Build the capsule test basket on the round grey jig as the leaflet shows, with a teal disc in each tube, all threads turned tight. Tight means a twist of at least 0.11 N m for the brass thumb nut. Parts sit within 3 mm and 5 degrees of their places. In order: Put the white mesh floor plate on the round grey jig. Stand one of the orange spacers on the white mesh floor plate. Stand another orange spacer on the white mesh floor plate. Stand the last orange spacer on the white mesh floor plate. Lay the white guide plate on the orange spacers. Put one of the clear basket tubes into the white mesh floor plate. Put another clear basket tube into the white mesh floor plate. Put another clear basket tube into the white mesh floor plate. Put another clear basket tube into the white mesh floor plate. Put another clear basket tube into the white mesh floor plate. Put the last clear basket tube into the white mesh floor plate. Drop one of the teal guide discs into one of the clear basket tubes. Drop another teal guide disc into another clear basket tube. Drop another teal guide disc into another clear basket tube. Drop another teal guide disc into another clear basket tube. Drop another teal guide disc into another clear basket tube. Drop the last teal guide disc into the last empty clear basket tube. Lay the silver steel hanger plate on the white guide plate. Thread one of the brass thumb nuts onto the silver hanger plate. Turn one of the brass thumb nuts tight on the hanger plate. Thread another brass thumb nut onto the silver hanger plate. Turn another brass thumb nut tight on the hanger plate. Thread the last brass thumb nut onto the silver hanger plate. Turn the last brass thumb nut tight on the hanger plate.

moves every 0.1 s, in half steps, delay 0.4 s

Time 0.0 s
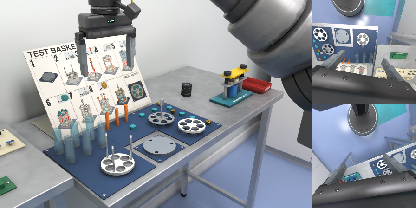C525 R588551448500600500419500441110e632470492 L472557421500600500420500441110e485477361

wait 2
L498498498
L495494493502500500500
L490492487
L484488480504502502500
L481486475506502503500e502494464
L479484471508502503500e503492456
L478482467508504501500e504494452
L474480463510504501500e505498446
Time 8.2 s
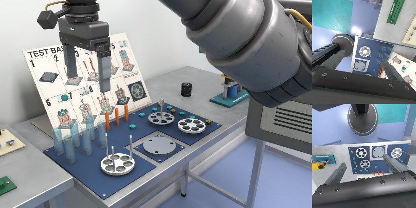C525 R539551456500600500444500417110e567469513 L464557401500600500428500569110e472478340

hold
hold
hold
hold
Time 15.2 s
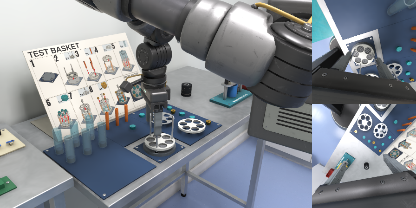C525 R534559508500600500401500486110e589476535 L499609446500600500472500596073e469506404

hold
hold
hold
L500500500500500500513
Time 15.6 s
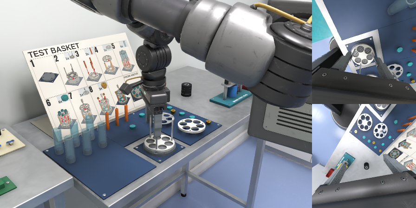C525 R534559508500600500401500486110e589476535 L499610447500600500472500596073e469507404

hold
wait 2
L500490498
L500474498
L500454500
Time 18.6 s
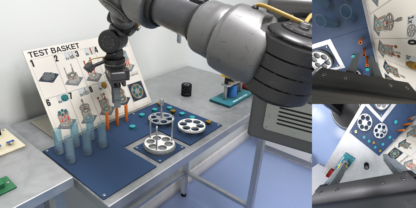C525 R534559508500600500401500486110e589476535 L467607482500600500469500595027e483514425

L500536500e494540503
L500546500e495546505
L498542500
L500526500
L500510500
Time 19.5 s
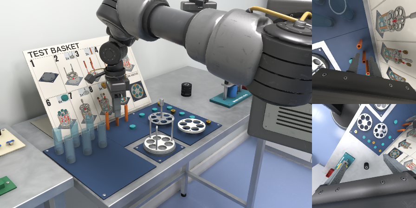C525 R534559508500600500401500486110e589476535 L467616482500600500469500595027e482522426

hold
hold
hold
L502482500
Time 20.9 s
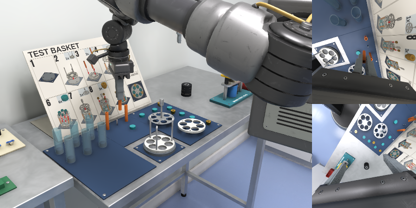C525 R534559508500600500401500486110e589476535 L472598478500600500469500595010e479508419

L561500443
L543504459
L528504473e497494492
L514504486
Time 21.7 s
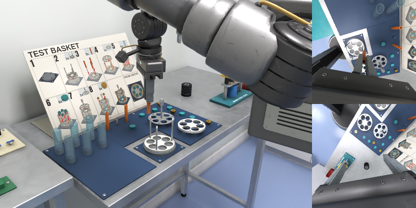C525 R534559508500600500401500486110e589476535 L496591455500600500469500595010e472499403

L502506502
L502508502500500498500
L500514500
L500526498
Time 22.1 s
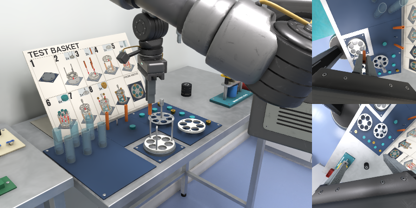C525 R534559508500600500401500486110e589476535 L496591455500600500469500595010e472499403

L500540500
L500552500
L500560500
L500560500
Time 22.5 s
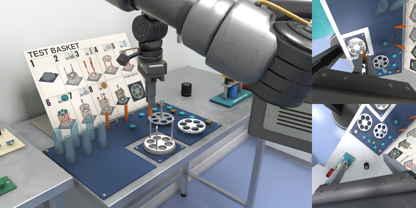C525 R534559508500600500401500486110e589476535 L496593455501600500469500595010e471500404

L500556500
L500542500
L500526498
L500512500
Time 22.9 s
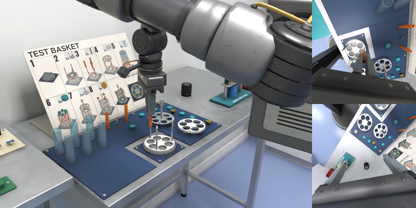C525 R534559508500600500401500486110e589476535 L496604455501600500469501595010e469510407

hold
hold
hold
L500502500500500500511
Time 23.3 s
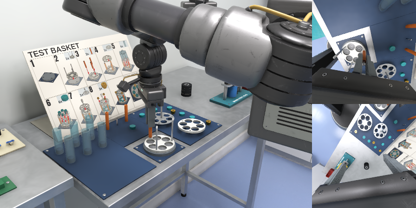C525 R534559508500600500401500486110e589476535 L496612455501600500469501595010e469514408

hold
hold
hold
L500496500
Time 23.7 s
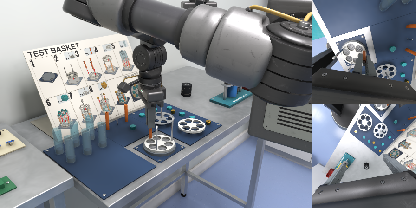C525 R534559508500600500401500486110e589476535 L496612455501600500469500595012e469515408

L500482500
L500464500
L498446500e505454489
L492436503
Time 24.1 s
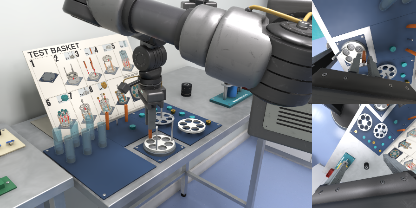C525 R534559508500600500401500486110e589476535 L496612455501600500469500595021e469515408

L478436511
L463446520498500500503
L446464530
L431484538500500500504
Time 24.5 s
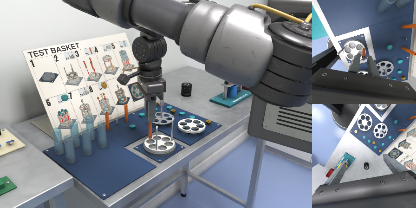C525 R534559508500600500401500486110e589476535 L496603455501600500469500595021e470507406

L420506542
L416522546
L414536546
L418542544502500502500e517536542
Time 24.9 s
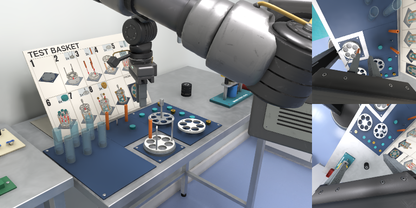C525 R534559508500600500401500486110e589476535 L486595461501600500469501595025e471503405

L433542538501500504503
L448536530
L465528520
L476520511
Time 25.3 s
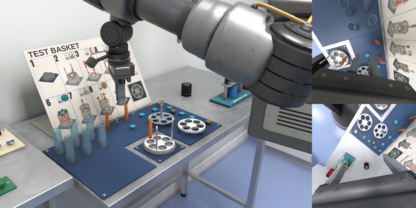C525 R534559508500600500401500486110e589476535 L469601469502600499469501595025e473509412

L487510506
hold
hold
hold
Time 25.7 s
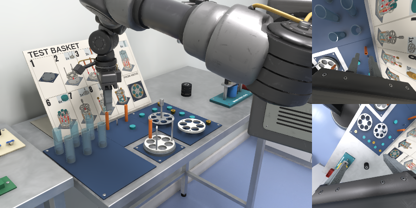C525 R534559508500600500401500486110e589476535 L461606474500600500469500595028e476514417

L502518500
L500538500
L500548500
L498540502
L500524500
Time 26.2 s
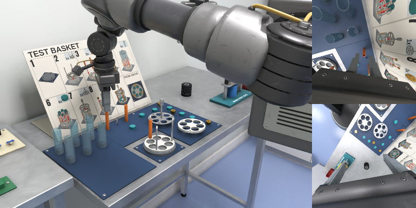C525 R534559508500600500401500486110e589476535 L460607475500600500469500595028e476515418

hold
hold
L502500500500500500479
hold
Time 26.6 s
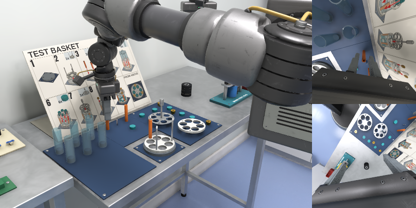C525 R534559508500600500401500486110e589476535 L460616475500600500469500595028e476521419

hold
hold
hold
hold
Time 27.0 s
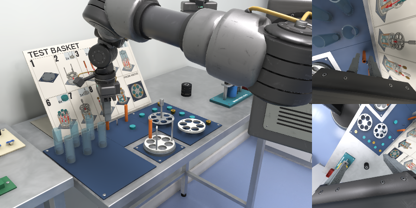C525 R534559508500600500401500486110e589476535 L460616475500600500469500595011e476522419

L500480500
L500460498
L507436493
L516426484
L532424472
L545428459e486434454
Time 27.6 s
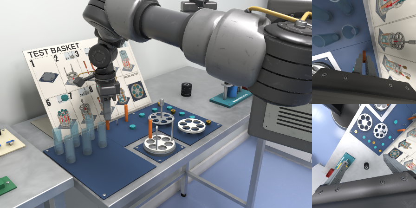C525 R534559508500600500401500486110e589476535 L460614475500600500469500595010e476519419

L561440445e481440443
L575454435e477452439
L586470426e477466441
L590482421e480476447
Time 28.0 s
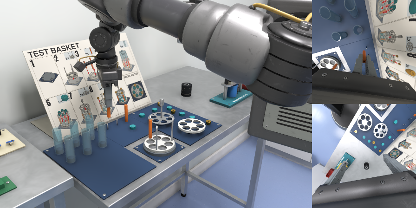C525 R534559508500600500401500486110e589476535 L463602472500600500469500595010e474511414

L593492417e483484456
L591498419e486490464
L579502431e493492479
L563504443
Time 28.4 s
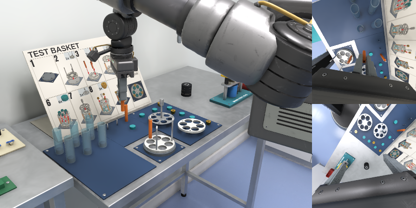C525 R534559508500600500401500486110e589476535 L477592460499600501469499595010e470500402

L547504462
L529504473
L516504488
L505502495
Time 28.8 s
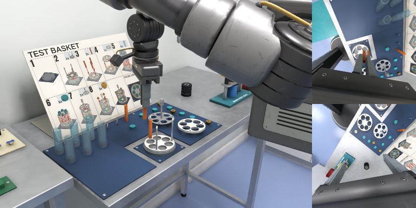C525 R534559508500600500401500486110e589476535 L496591443499600501469499595010e467497394

hold
hold
hold
L502502500
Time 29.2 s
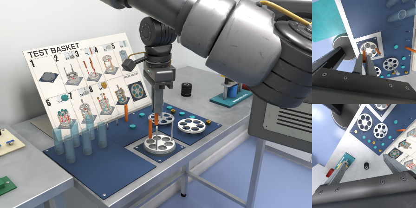C525 R534559508500600500401500486110e589476535 L501592438500600500469500595010e467497394

L502506500498500500500
L500510500
L500514502
L500528500
L500542500
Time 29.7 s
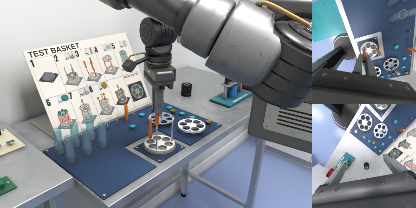C525 R534559508500600500401500486110e589476535 L501592438500600500469500595010e467498394

L500556498
L498576498
L498568502
L498556500
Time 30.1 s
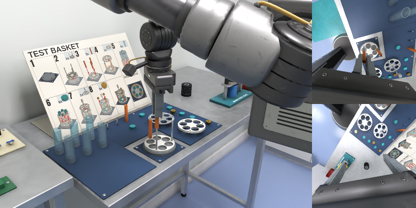C525 R535559508500600500401500486110e589476535 L502595439500600499469500595011e467501396

L502540498
L502524498
Le501502504
hold
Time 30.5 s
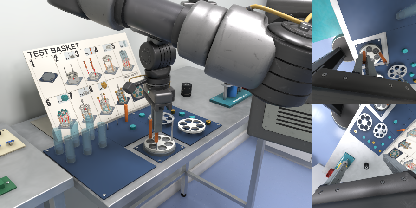C525 R534559509501600500401501486110e589476535 L501608439500600499469501595010e465510399

hold
L500500500
hold
L500500500500500500511
